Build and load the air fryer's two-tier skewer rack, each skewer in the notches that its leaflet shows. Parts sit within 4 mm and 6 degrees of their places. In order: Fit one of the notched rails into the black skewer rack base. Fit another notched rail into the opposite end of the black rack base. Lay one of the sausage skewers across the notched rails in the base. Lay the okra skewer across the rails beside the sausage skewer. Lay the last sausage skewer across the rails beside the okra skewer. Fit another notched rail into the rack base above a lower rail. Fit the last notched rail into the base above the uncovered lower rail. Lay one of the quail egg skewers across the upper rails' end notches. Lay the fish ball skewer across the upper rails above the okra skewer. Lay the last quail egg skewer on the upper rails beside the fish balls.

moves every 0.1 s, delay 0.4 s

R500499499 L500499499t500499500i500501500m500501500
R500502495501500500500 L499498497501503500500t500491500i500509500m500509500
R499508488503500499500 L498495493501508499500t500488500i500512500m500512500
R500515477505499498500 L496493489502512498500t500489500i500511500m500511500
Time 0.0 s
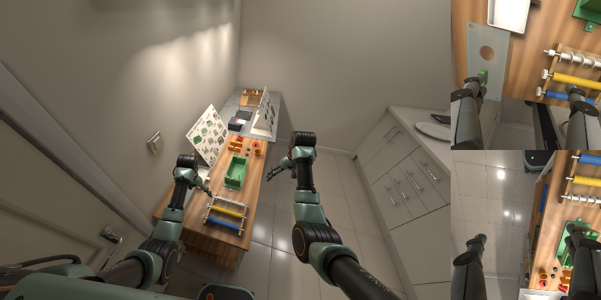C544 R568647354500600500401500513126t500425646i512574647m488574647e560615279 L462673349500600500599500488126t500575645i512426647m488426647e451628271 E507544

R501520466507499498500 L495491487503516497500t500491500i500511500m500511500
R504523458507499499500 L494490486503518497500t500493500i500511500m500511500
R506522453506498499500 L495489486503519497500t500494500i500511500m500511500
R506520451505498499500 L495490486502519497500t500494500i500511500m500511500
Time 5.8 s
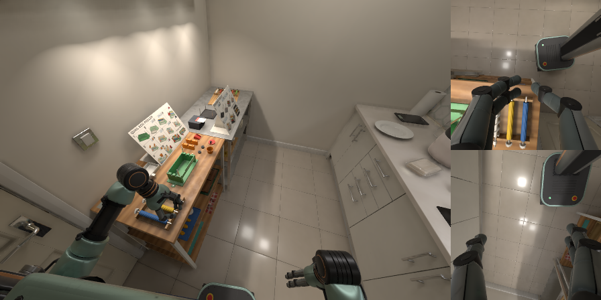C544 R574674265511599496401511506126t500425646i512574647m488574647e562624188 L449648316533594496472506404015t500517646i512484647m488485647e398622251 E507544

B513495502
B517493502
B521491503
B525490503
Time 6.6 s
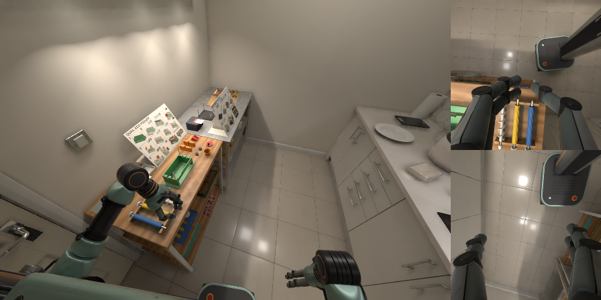C544 R574674265511599496401512506126t500425646i512574647m488574647e564624190 L449648316533594496472506404015t500517646i512484647m488485647e401622252 E507544

B544484506
B548483506
B549482506
B552480507
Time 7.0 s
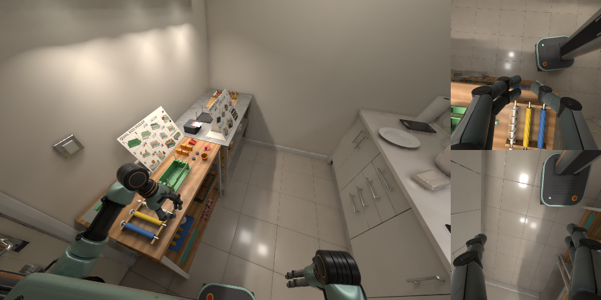C544 R575674265511599496401512506126t500425646i512574647m488574647e565624191 L449649316533594496472506404015t500517646i512484647m488485647e401622253 E508544

B555480508
B559479508
B560478508
B562477508
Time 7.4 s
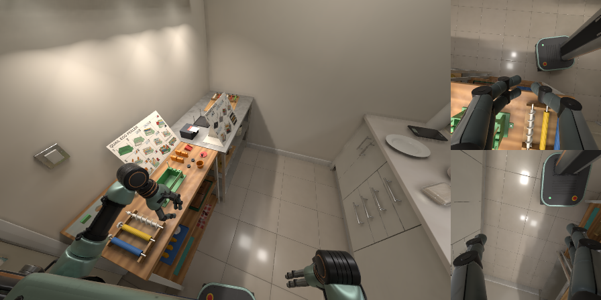C544 R574674265511599496401512506126t500425646i512574647m488574647e565624191 L449649316533594496472506404015t500517646i512484647m488485647e401622253 E507544

B566476509
B566476509
B567475509
B568475509
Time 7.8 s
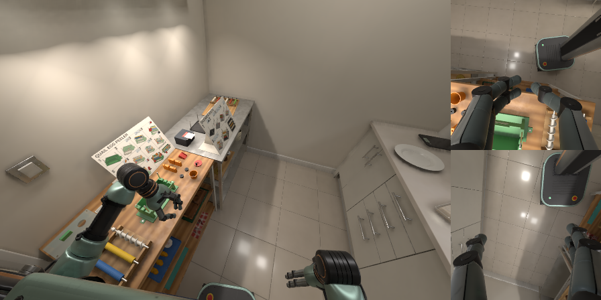C544 R574674265511599496401512506126t500425646i512574647m488574647e566624192 L449649316533594496472506404015t500517646i512484647m488485647e402622254 E507544

B571475509
B571474509
B570474509
B569475509
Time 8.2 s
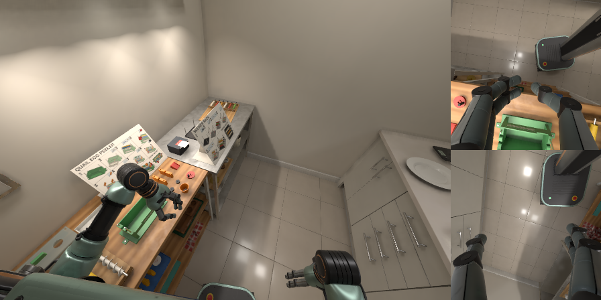C544 R574674265511599496401512506126t500425646i512574647m488574647e564624189 L449648316533594496472506404015t500517646i512484647m488485647e400622251 E507544

R500499498 B570475509
B569475509
B569475510
B568475510
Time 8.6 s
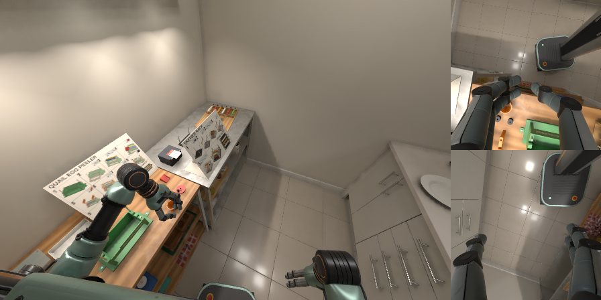C544 R574674264511599495401511506126t500425646i512574647m488574647e565624192 L449649316533594496472506404015t500517646i512484647m488485647e401622253 E507544

B567475509
B564476508
B563477508
B561478508
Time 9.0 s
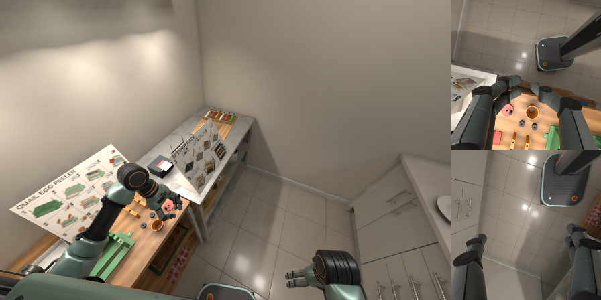C544 R574674265511599496401512506126t500425646i512574647m488574647e566624192 L449648316533594496472506404015t500517646i512484647m488485647e402622254 E507544

B561478508
B555480507
B554480507
B551481507
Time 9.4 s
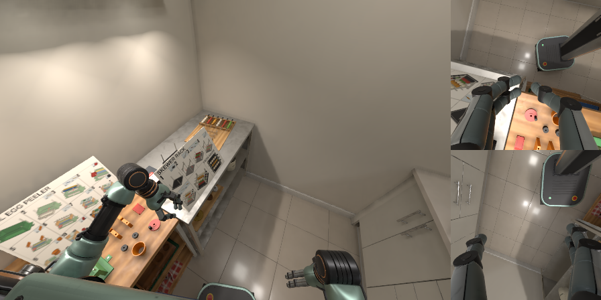C544 R574674264511599496401511506126t500425646i512574647m488574647e565624192 L449648316533594496472506404015t500517646i512484647m488485647e401622253 E507544

B548482507
B546483506
B542485505
B539486505
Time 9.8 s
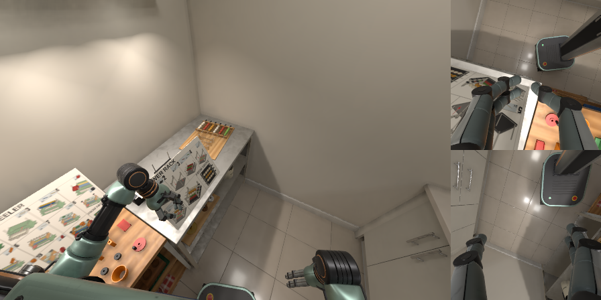C544 R574674264511599495401511506126t500425646i512574647m488574647e565624190 L449649316533594496472506404015t500517646i512484647m488485647e401622252 E507544

B534487505
B530489504
B527490504
B523492503
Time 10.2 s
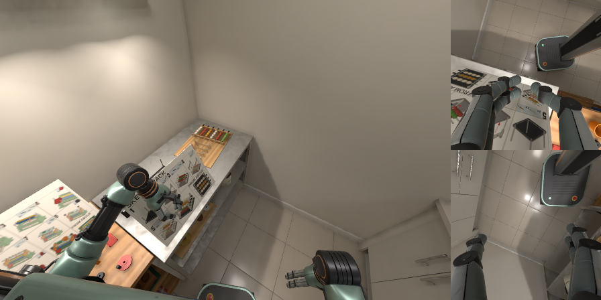C544 R574674264511599495401511506126t500425646i512574647m488574647e563624188 L449649316533594496472506404015t500517646i512484647m488485647e400622250 E507544

B519493502
B514495502
B510496502
B506498501
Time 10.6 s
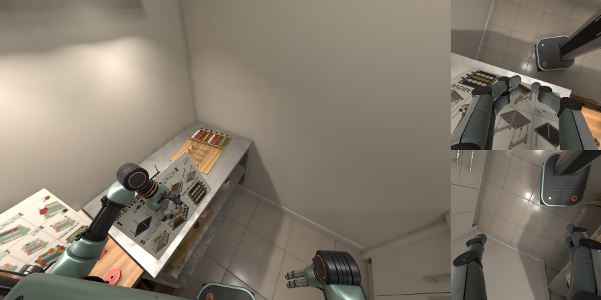C544 R574674264511599496401511506126t500425646i512574647m488574647e564624189 L449648316533594496472506404015t500517646i512484647m488485647e400622251 E507544

hold
hold
hold
hold
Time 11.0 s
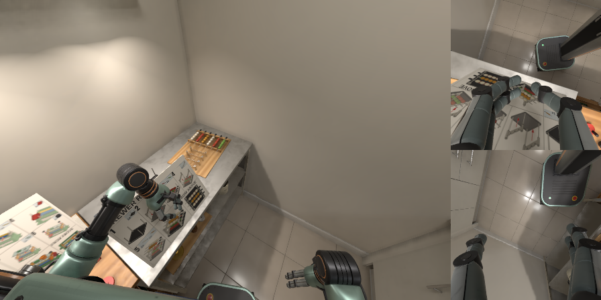C544 R574674264511599495401511506126t500425646i512574647m488574647e563624187 L449649315533594496472506404015t500517646i512484647m488485647e399622250 E507544

hold
hold
hold
hold
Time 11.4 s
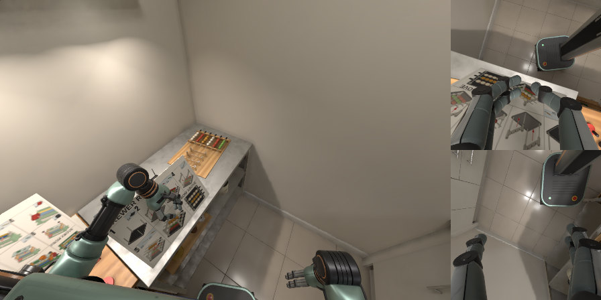C544 R574674265511599496401512506126t500425646i512574647m488574647e564624189 L449648316533594496472506404015t500517646i512484647m488485647e400622251 E507544

hold
B503499500
B511497501
B523494503
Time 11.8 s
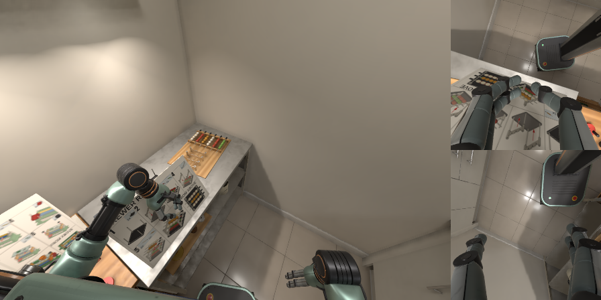C544 R574674265511599496401512506126t500425646i512574647m488574647e564624188 L449649316533594496472506404015t500517646i512484647m488485647e400622250 E507544

B534490504
B544487505
B552486506
B558484507
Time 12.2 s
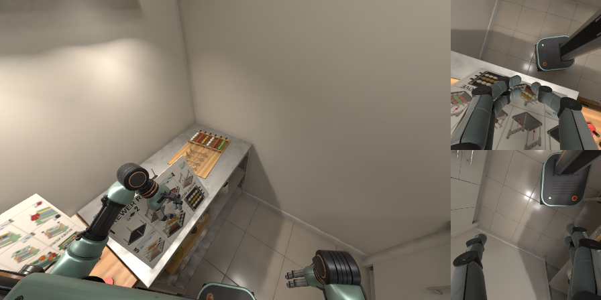C544 R575674266512599496401512506126t500425646i512574647m488574647e565624192 L450648317534594497472506404015t500517646i512484647m488485647e401622254 E508544

B561483508
B562483508
B562483507
B559483507
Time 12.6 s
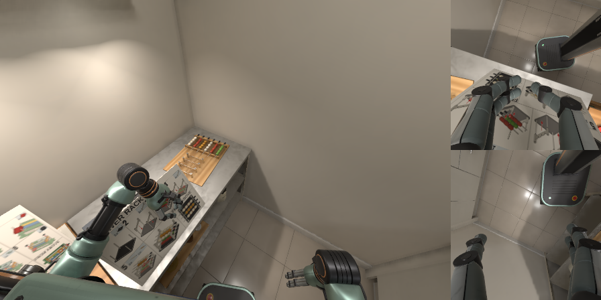C544 R574674265511599496401512506126t500425646i512574647m488574647e563624189 L449648316533594496472506404015t500517646i512484647m488485647e400622251 E507544

B555485507
B548487506
B539489504
B529491503
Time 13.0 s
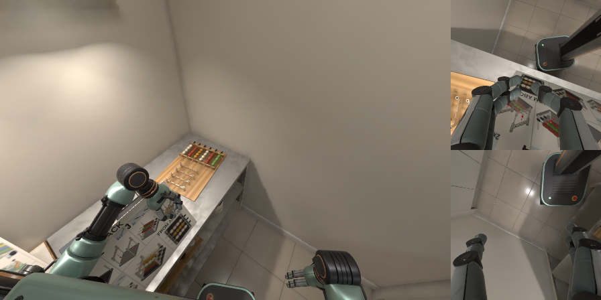C544 R574674265511599495401512506126t500425646i512574647m488574647e565624191 L449649316533594496472506404015t500517646i512484647m488485647e401622253 E507544

B518495502
hold
hold
hold
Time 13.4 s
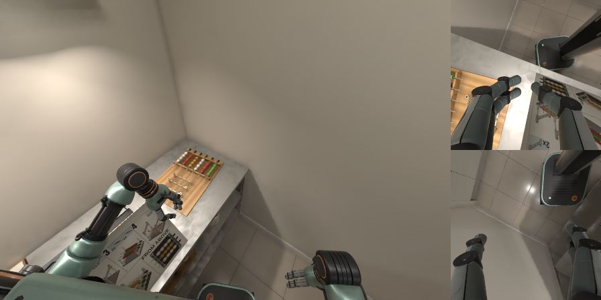C544 R574674263511599495401511506126t500425646i512574647m488574647e564624187 L449649315533594496472505404015t500517646i512484647m488485647e399622249 E507544

hold
hold
hold
hold
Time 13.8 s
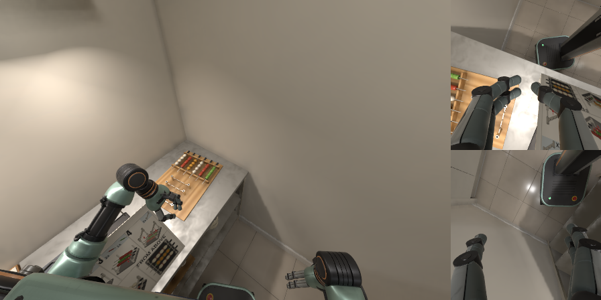C544 R574674264511599496401512506126t500425646i512574647m488574647e564624188 L449648315533594496472506404015t500517646i512484647m488485647e399622250 E507544

hold
hold
L498502506
L496507517500501500500
